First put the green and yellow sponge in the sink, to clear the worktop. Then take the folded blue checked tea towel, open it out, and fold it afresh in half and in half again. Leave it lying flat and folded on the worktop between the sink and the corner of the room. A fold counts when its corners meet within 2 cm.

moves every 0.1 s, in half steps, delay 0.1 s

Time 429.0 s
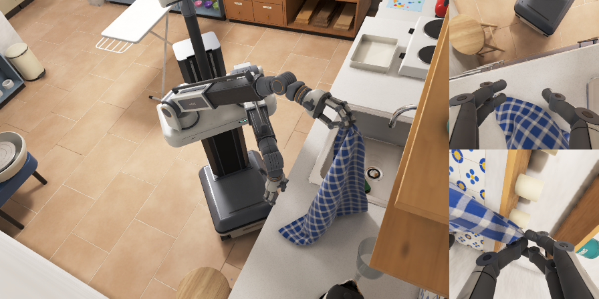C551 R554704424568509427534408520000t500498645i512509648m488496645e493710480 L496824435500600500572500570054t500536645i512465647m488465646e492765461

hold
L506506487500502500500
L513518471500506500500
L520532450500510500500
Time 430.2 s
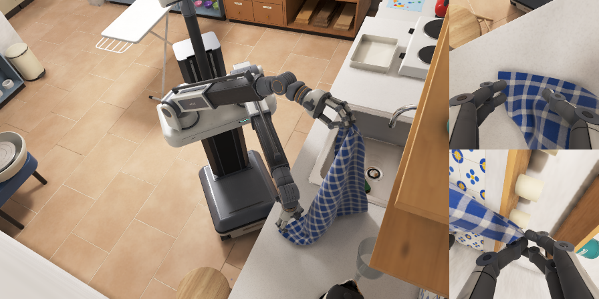C551 R554704424568509428534408520000t500498645i512509648m488496645e493710480 L507841410500600500582500558054t500536645i512465647m488465646e502779435

L502500496
hold
hold
hold
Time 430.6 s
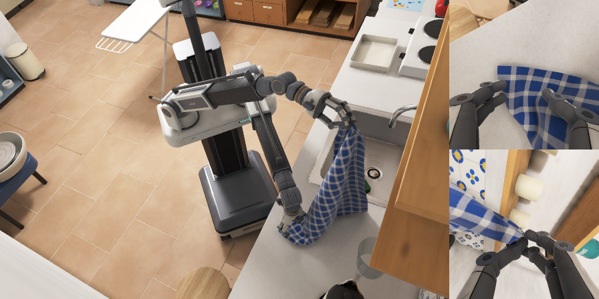C551 R554704424568509428534408520000t500498645i512509648m488496645e493710480 L508842408499600500583500556054t500536645i512465647m488465646e503780433

L496524500
L492548499497500501500
L494540499
L497512501
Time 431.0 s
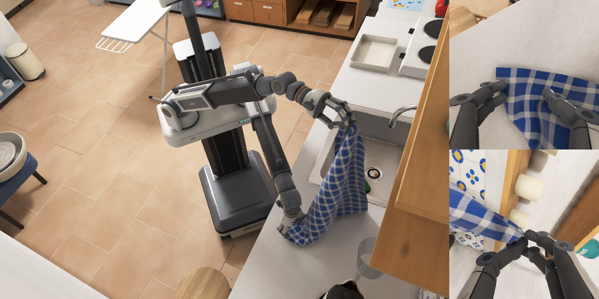C551 R554704424568509428534408520000t500498645i512509648m488496645e494710480 L507849407499600499583501556054t500536645i512465647m488465646e502786433

hold
hold
L499498502
L499500502
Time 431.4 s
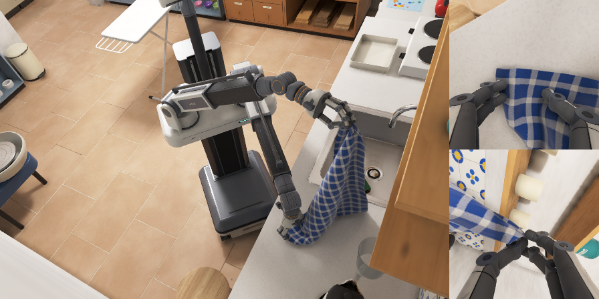C551 R554704424568509428534408520000t500498645i512509648m488496645e494710480 L507850407499600499583501556054t500536645i512465647m488465646e502786433

L499502502
L497502503
L499504502
hold
L499502502
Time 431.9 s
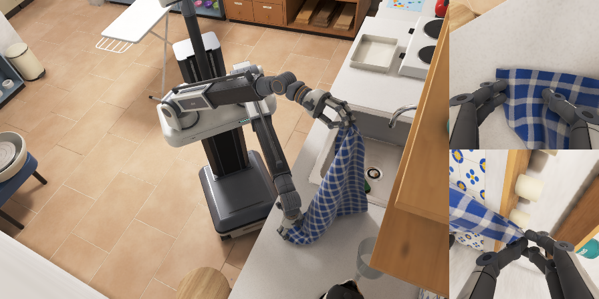C551 R554704424568509428534408520000t500498645i512509648m488496645e493710480 L507850407499600499583502556054t500536645i512466646m488465646e502786433

hold
Li500499501
hold
hold
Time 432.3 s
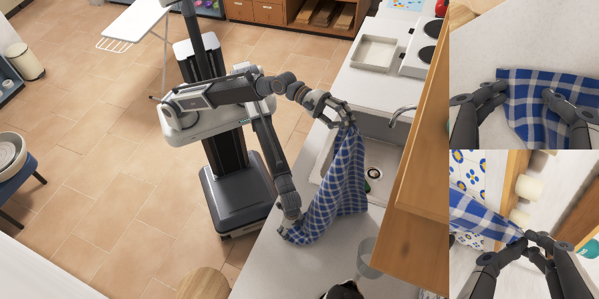C551 R554704424568509428534408520000t500498645i512509648m488496645e493710480 L507850407498600499583502556054t500536645i512466646m488465646e502786433

Lt500497500i500503501m500503500
Lt500495500i500505500m500505500
hold
Lt500495500i500505500m500505500
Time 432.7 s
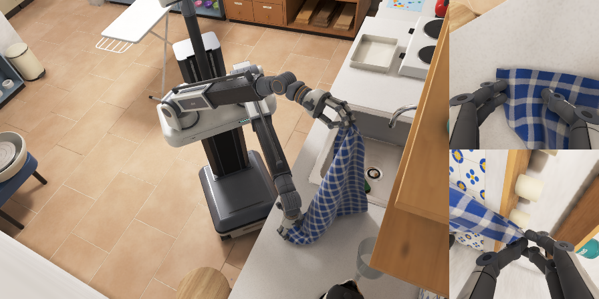C551 R554704424568509428534408520000t500498645i512509648m488496645e493710480 L507850407498600499583502556051t500534645i512466646m488467646e502786433

Lt500495500i500504500m500505500
Lt500495500i500504500
Lt500495500i500504500m500504500
Lt500495500i500504501m500504500
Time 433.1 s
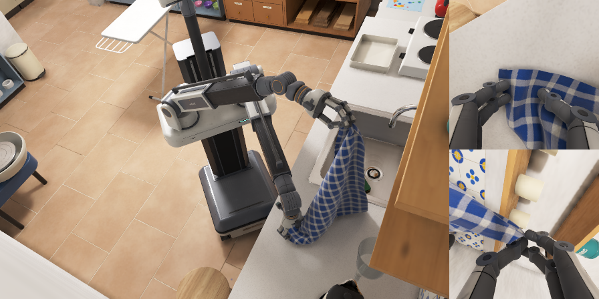C551 R554704424568509428534408520000t500498645i512509648m488496645e493710480 L507850407498600499583502556040t500528645i512470646m488473646e502786433

Lt500495500i500504501m500504500
Lt500495500i500504501m500504500
Lt500495500i500504500m500504500
Lt500495500i500505500m500504500
